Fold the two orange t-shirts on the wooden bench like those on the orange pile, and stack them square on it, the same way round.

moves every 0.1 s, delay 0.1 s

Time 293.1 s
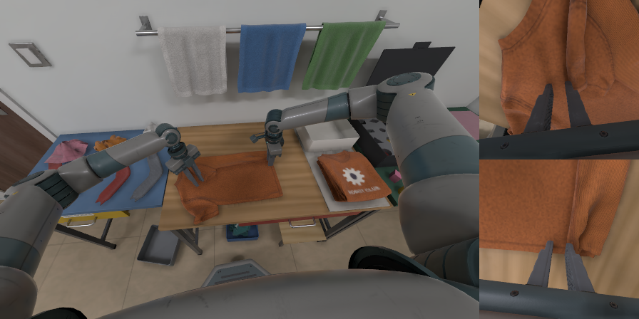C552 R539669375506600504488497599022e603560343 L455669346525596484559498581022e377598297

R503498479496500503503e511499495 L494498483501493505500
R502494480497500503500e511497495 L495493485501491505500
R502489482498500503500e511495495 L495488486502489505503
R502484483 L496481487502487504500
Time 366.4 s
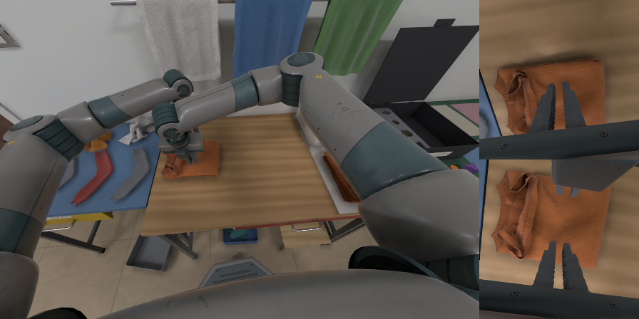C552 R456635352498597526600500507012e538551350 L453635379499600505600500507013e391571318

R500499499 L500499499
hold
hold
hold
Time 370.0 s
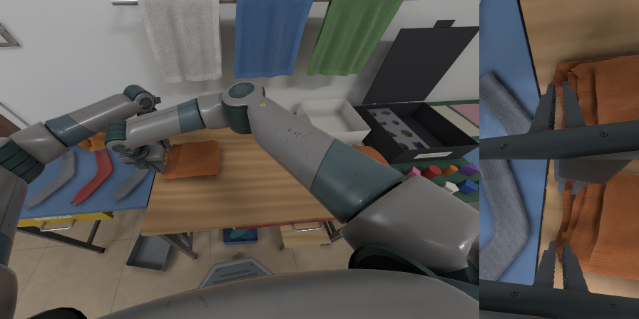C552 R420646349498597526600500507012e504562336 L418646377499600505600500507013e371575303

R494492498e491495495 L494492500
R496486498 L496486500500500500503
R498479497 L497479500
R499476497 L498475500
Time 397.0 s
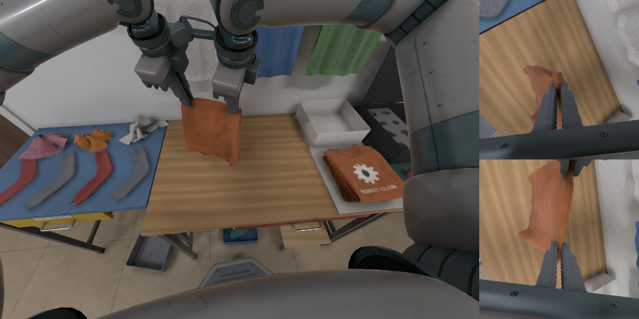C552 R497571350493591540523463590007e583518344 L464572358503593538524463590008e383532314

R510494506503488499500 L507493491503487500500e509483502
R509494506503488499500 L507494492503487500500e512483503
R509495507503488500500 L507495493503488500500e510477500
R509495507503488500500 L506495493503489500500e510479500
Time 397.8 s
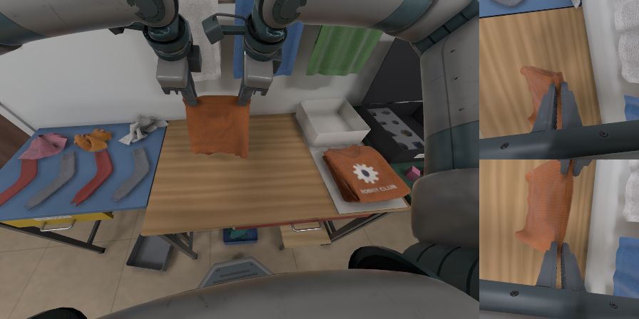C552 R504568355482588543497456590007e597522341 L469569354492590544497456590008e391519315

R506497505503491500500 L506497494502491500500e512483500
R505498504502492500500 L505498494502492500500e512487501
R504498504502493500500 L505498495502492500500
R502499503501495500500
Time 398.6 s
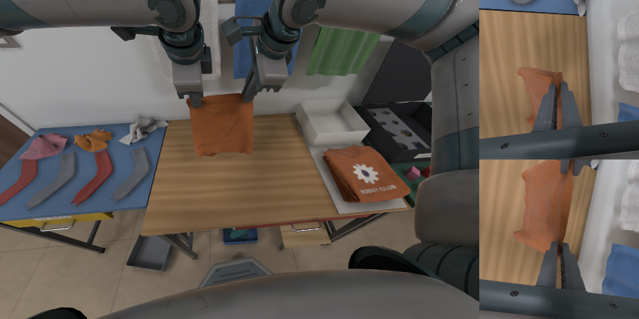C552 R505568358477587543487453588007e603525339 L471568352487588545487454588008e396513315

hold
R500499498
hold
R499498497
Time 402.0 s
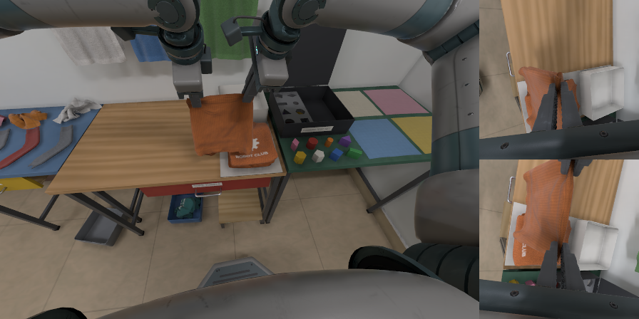C552 R505568357477587543487453588007e603524340 L471568353487588545487454588008e396513315

B476456501
B479462500
B482468499
B485475500
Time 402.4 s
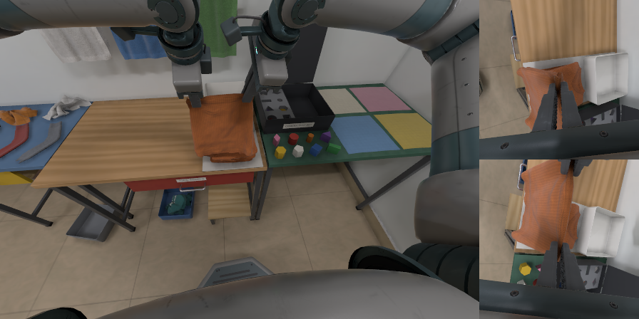C552 R505568357477587543487453588007e602524340 L471568353487588545488454588008e395513315

B489481501
B493488500
B497494500
hold
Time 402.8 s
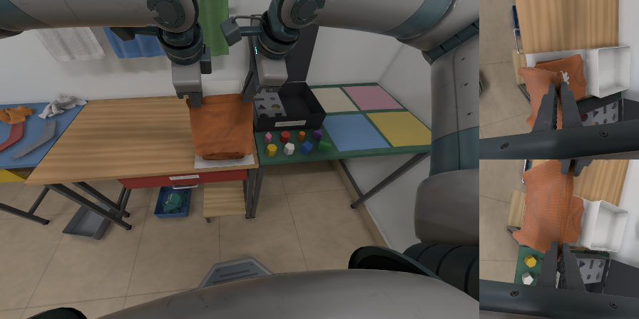C552 R505568357477587543487453588007e602524340 L471568353487588545487454588008e395513315

hold
hold
hold
hold
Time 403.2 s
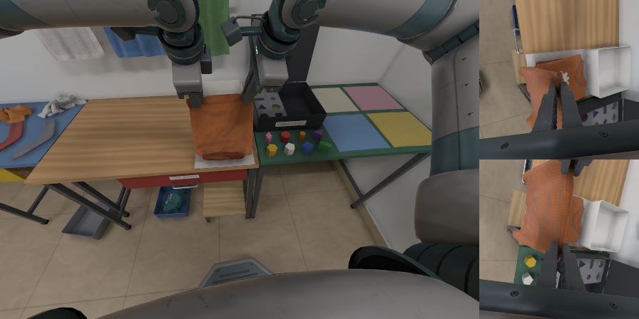C552 R505568357477587543487453588007e603524339 L471568352487588545487454588008e396513315

hold
hold
hold
hold
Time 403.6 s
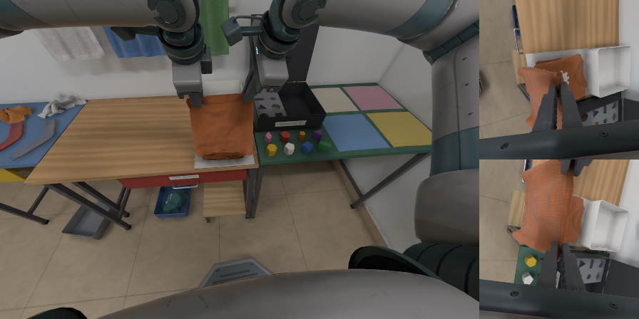C552 R505568357477587543487453588007e603524339 L471568352487588545487454588008e396513315

hold
hold
hold
hold
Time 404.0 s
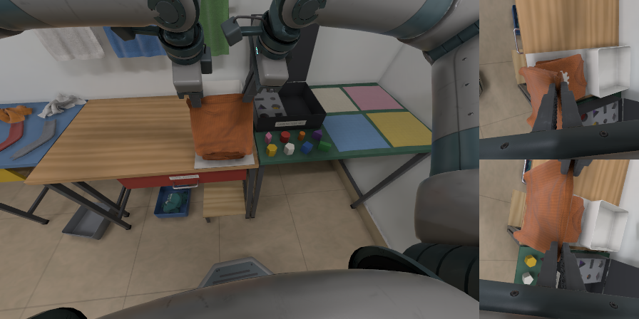C552 R505568357477587543487453588007e603524339 L471568352487588545487454588008e396513315

hold
hold
hold
hold
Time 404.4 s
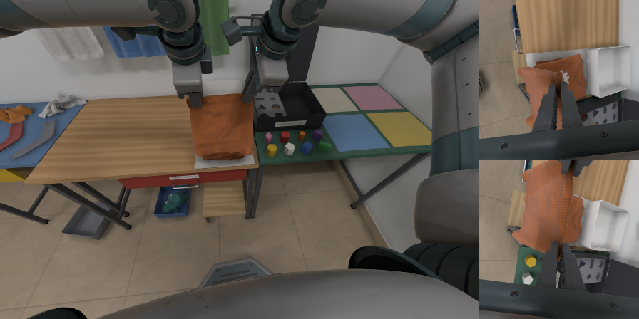C552 R505568357477587543487453588007e603524339 L471568352487588545487454588008e396513315

hold
hold
hold
hold
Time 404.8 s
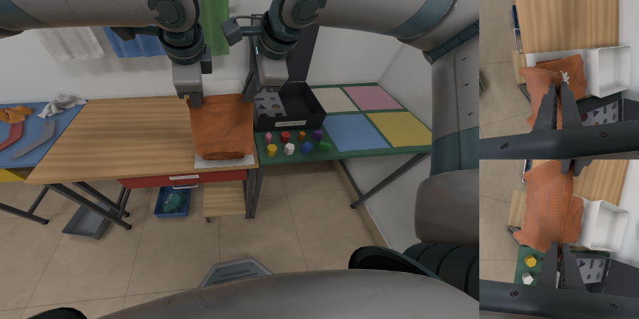C552 R505568357477587543487453588007e603524339 L471568352487588545487454588008e396513315

hold
R499499502 L499499502
R498499506 L499499505
R497500510501499500500 L498499509501499500500
R497500512 L498499511
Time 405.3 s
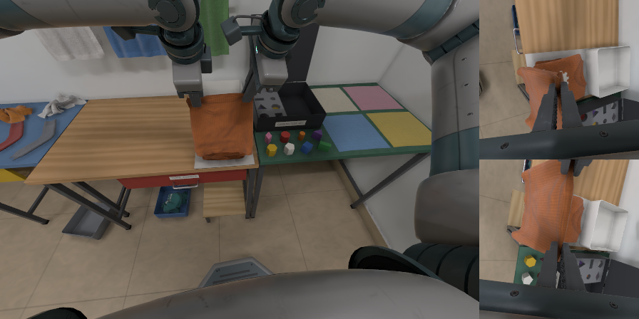C552 R505568359477587543487453588007e603525340 L471568354487588545487454588008e396513315

R497499513 L497499512
R497498514501500501500 L497498514501500500500
R497498514 L497498515502500500500
R497499516 L496499516
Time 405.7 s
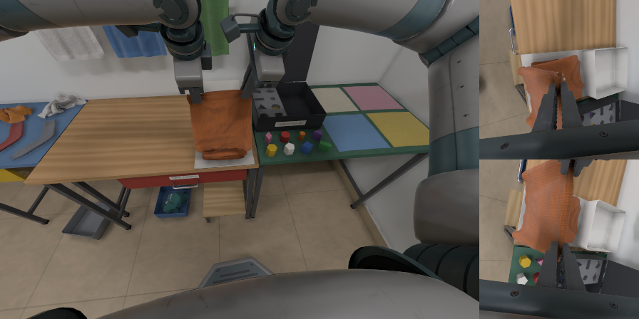C552 R504568363476587544487453587007e603526340 L470568359487588546487453587008e396514316

R497499517501500500500 L496499517
R496499519 L496499519501500500500
R496499520502500500500 L496499520
R496499521 L496499521501500500500
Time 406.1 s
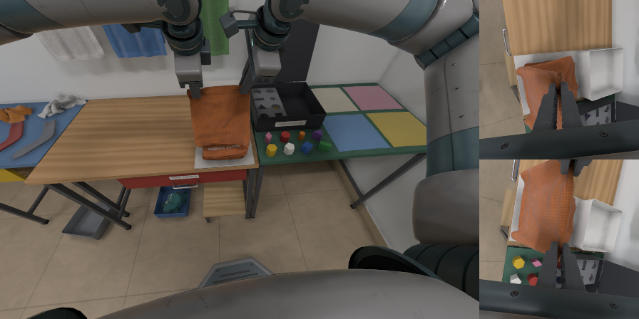C552 R503568370476586544487452587007e602528341 L469568365486588546487452587008e396516316

R496499522 L496499522502500500500
R495498523 L495498523
R495498524501500500500 L495499523
R495499524502500500500 L494499524
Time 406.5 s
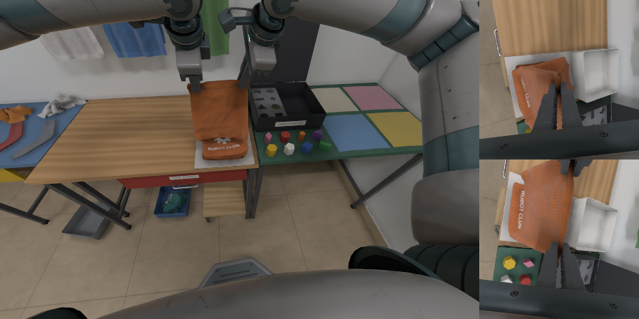C552 R502568378476586545487451586007e600529342 L468568373486587547487451586008e396517317

R495499525 L495499525502500500500
R495499526502500500500 L495499527
R494499529e490502504 L494499529502500501500e506503504
R494499531502500500500e490501504 L493499531
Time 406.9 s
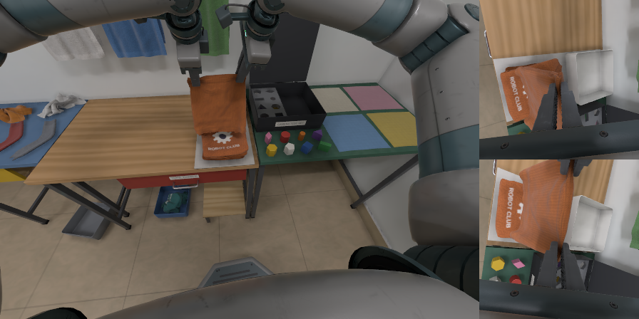C552 R500568387476585546487450586007e597530343 L466568382486586548487450586008e398519318

R493499533 L493499533502500500500
R493499534502500501500 L493499534
R493500535 L493500535502500500500
R493500535502500500500 L493500535
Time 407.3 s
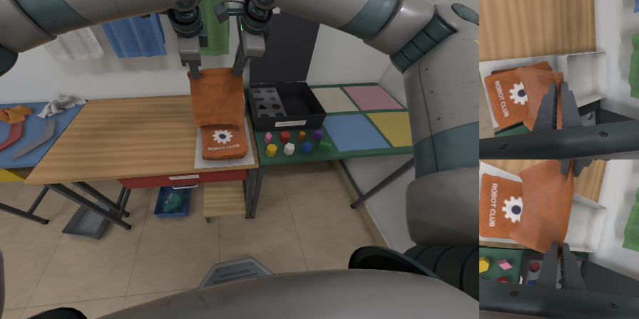C552 R498568399476585547487449585007e593531345 L464568394486586549488449585008e400520320

R494500534502500500500 L493501534502499500500
R494500533503500500500 L493501532503499500500
R494501530 L494501530
R494501528 L495500527503500500500
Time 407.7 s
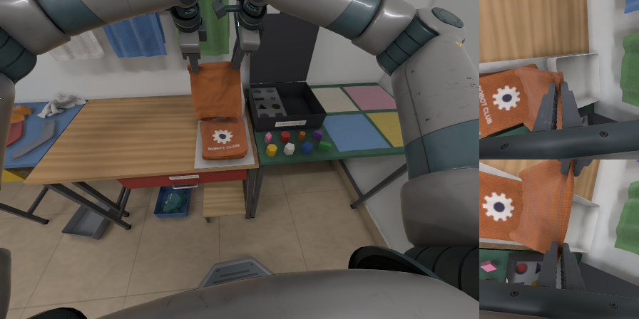C552 R495569411475584549487448584007e588533347 L462569406486585550487448584008e404523322

R495501524502500500500 L495500524
R496500521 L495501521502500500500e511503505
R497501516502500500500 L496502517502500500500
R498502513502500500500 L497502513
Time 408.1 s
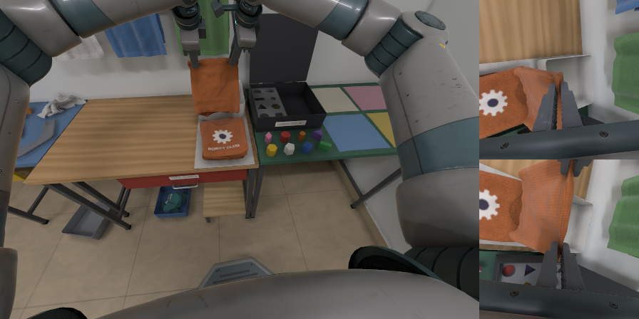C552 R494570421475583550487446583007e584534348 L460570416486584552487446583008e407524323

R497503511 L498503511502500501500
R497504510502500501500 L498504509
R498505508 L498505508502500500500
R499506507502501500500 L498506507502500500500
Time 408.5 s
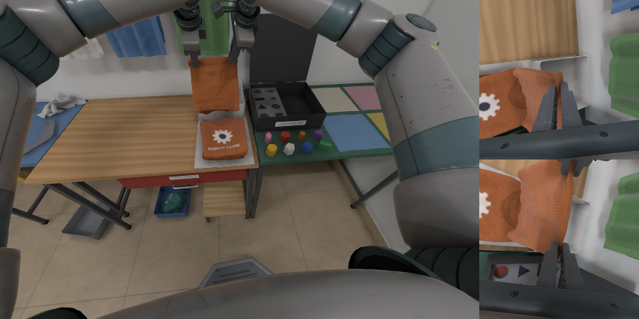C552 R493571424475582551487445583007e582535349 L459571419485583553488445583008e409525324

R499506506e494504502 L498506507
R498507505502500500500e495503502 L498507506
R498507504 L499507504501500500500
R499507503 L499507503
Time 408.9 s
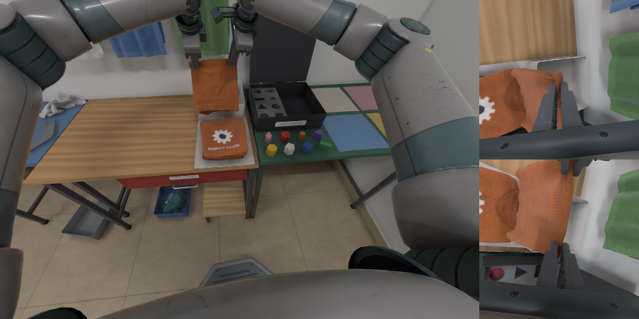C552 R493574427475581553488444582007e581536349 L459574422485583554488444582008e410527325

R499506502 L499507502502500500500
R500506501501500500500 L499506501
R500506500 L499506500
R500505500 L499504499
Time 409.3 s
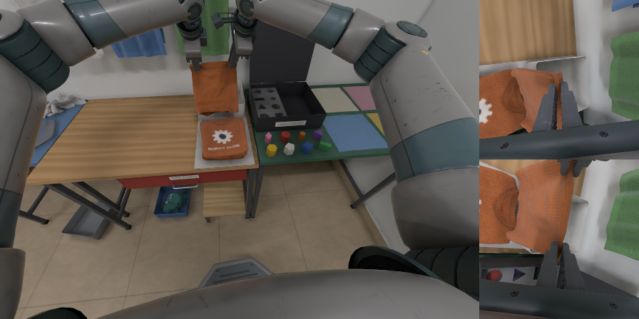C552 R492577428475581553488443581007e581538349 L459577423485582556488443581008e409529325

hold
L500500498
hold
L500499498
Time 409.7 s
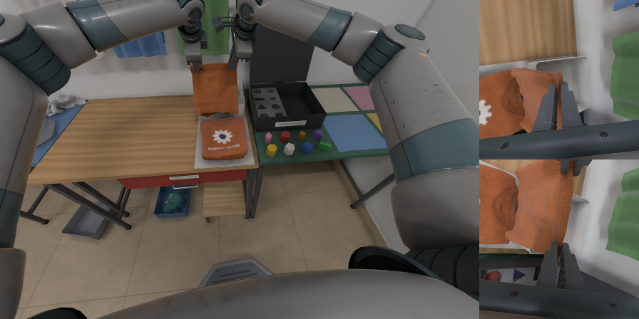C552 R492578428475581553488443581007e581538349 L459578423485582556488443581008e409529325

hold
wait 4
R500499498 L500499499
R501500498 L501500499
R502501498 L501501500
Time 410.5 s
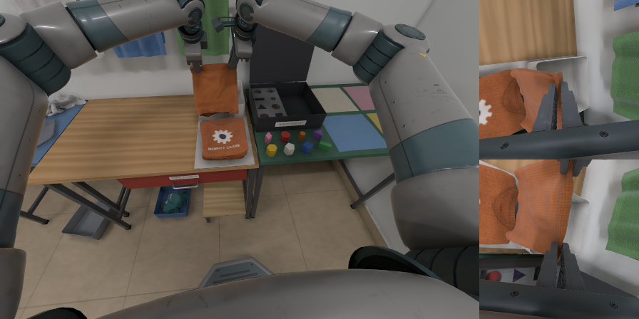C552 R492578428475581553488443581007e582539349 L459578423485582556488443581008e409530325

L502501499
R502501498 L502501499
R502501498 L502501498
R503502498 L502502498
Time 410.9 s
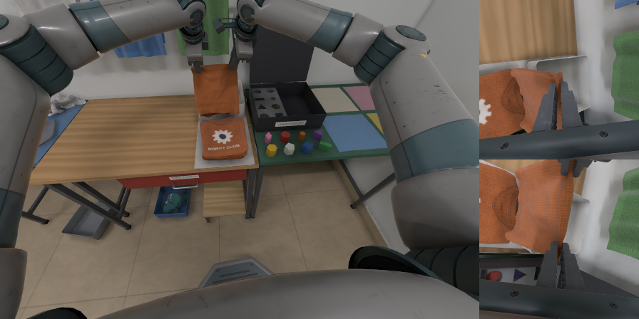C552 R493579428475581553488443581007e582539349 L460579423485582556488443581008e410530325

R503502499 L502502498
R503502498 L502503498
R502502498 L502503498
R502503497 L502503498
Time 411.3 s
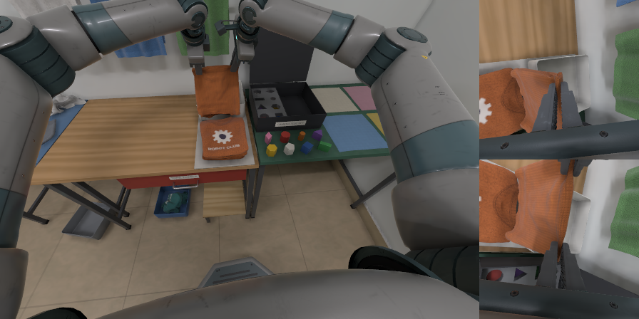C552 R494580428475581553488443581007e583540349 L461580423485582556488443581008e410531326

R502504497 L502503497
R501504497 L501503497
R501504496 L501504496
R500504495501500500500 L500505495501500500500
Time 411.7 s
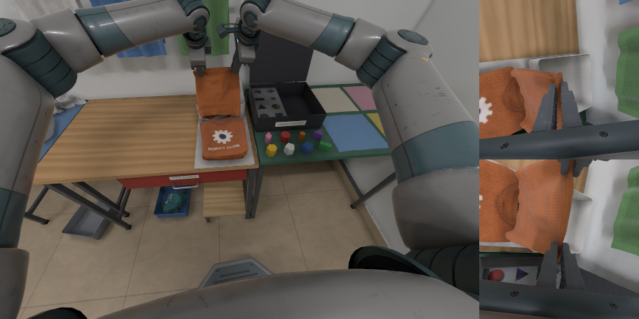C552 R495582427475581553488443581007e584541349 L461582423485582556488443581008e410531326

R501505493502500500500 L500505493502500500500
R501506491503500501500 L501506491503500500500
R502507489504500501500 L501506488504500500500
R502507487504500501500 L502507486504500501500
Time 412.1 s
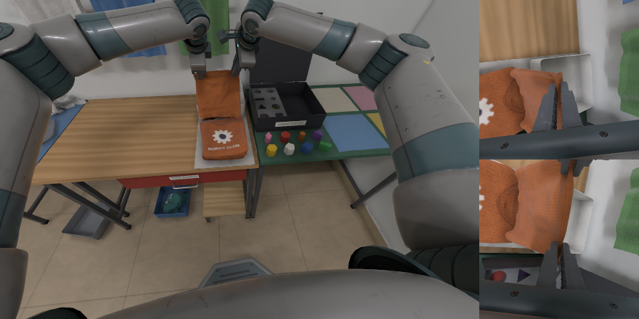C552 R495584425474579556489440579007e587543348 L462584420485580558488440579008e407533325

R502507485505500501500 L502507485505499501500
R502507484505500501500 L502507485505499501500
R502507484505500500500 L502507484505500501500
R501506484504500500500 L502507484504500500500
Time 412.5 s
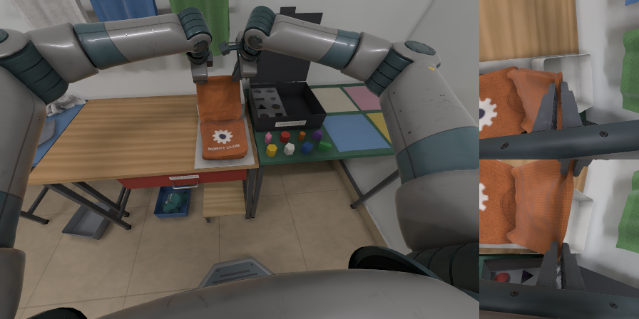C552 R496587420474575561489435575007e592546347 L463587415484576563489435575008e404534324

R501505485504500500500 L501506485504500500500e493504498
R501505486504500501500 L501505486504500500500e494502498
R502505487504500501500 L501504487504500501500
R502505488 L501504488503500501500
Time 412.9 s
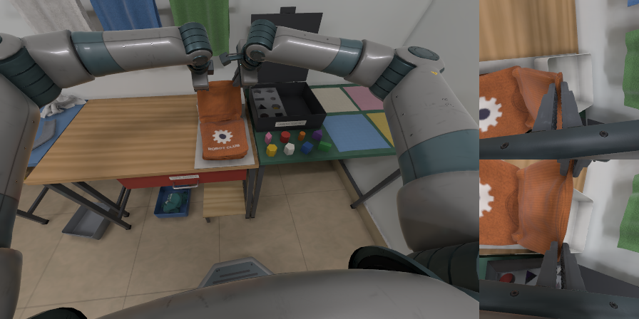C552 R497589416473572564490432573007e595548346 L463589411484573566489432573008e401535323

R502504488503500500500 L501504488503500501500
R501503488503500500500e503502499 L501504488503500500500
R501503488503500500500 L501504488503500500500
R501503488502500500500 L501503488
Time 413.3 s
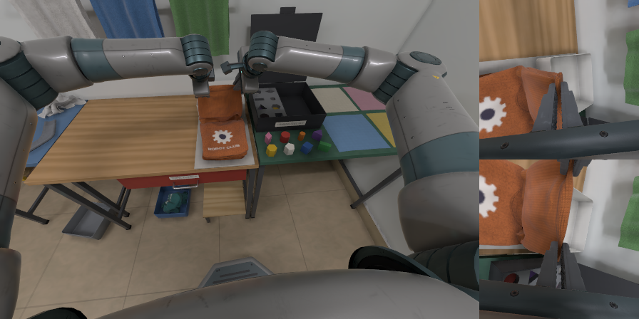C552 R497592412473569567490429570007e597550345 L464592407483570569490429570008e399537323

R501503488502500500500 L501503489502500500500
R501503490502500500500 L501502490502500500500
R501502490503499500500 L501502490502500501500
R501502490 L501502490502499501500
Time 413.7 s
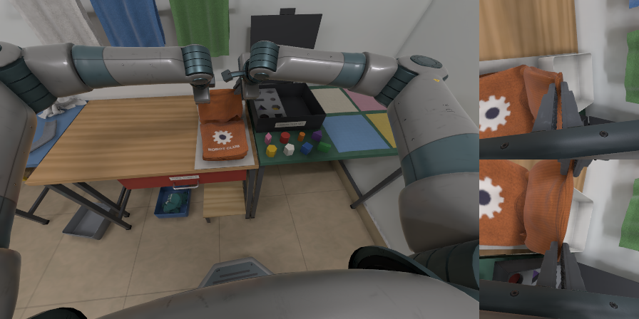C552 R498593409473568568490428568007e599551345 L464593404483569570490428569008e398538323

R501501490502500500500 L501502491502500501500
R500501491 L501501491502500500500
R500501492502500500500 L500501492502500500500
R500501493 L500500493
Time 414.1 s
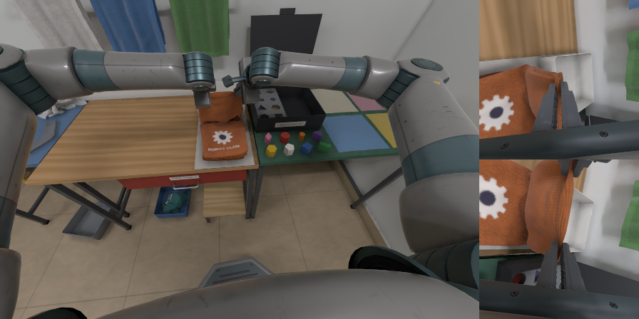C552 R498594406472567569490426567007e600552344 L464594401483567572490426567008e397538323

R501500494 L500500494
L500500495501500500500
R500499497
hold
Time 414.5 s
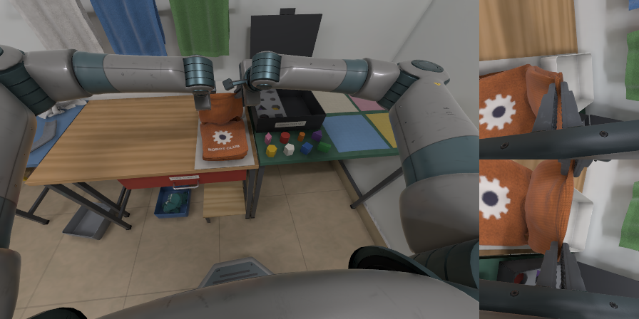C552 R498594405472566570490426566007e601553344 L465595400482567572490426566008e397539322

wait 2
R500500497501500501500 L500499496
R500501494502500501500 L500500494501500500500
R501502492 L501501491502500500500
R501503490502501501500 L501502490
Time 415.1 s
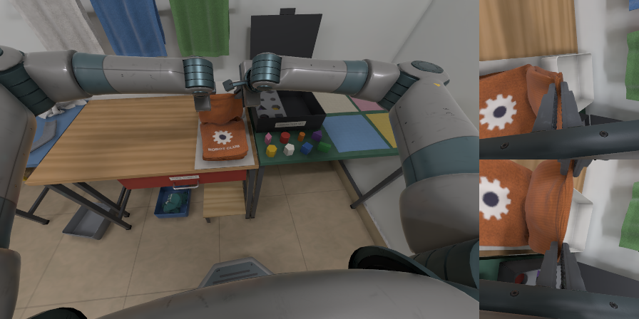C552 R498595403472565571491425565007e601554344 L465595399483566573490425566008e397539322

R501503489503500500500 L501502489503499501500
R501504488503500500500 L501503488
R501504488503500500500 L501504487503500501500
R501505487503500501500 L501505487503500500500
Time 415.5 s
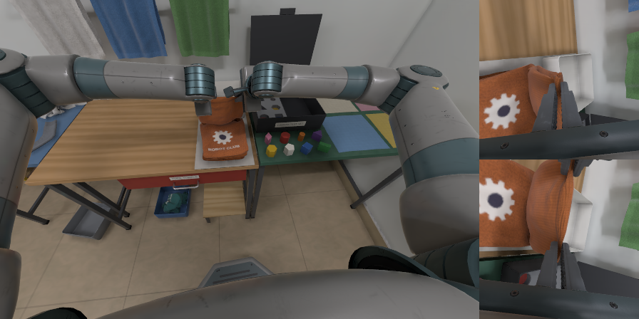C552 R499596400472563572491423563007e602556343 L465596396482564574491424564008e397540322

R501505487503500501500 L501506487503500500500
R501506486503500501500 L501506487504500500500
R501507486503500500500 L501507486504500501500
R502508486504500500500 L501508486504500501500
